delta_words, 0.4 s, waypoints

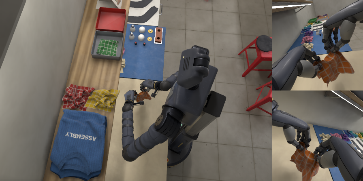R 79 1571 674, -24 97 -8, -77 -14 63, 0, tips 16 49 121, 22 60 126, 4 57 125, -12 60 121, -28 55 109. L 21 1599 640, 36 89 28, 24 20 -95, 0, tips 19 -47 121, 23 -60 126, 4 -52 123, -12 -52 119, -28 -54 109. Base. Camera 1784, 1 92 39, 100 -1 0

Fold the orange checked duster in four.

R right 9 up 14 away 36 ccw 7t501504498i499490496m501498498r500500500l500500500 L right 17 up 5 away 31 tipaway 4 ccw 7 tipright 5t501477487i497522491m500504498r500499500l500500500 B500500500
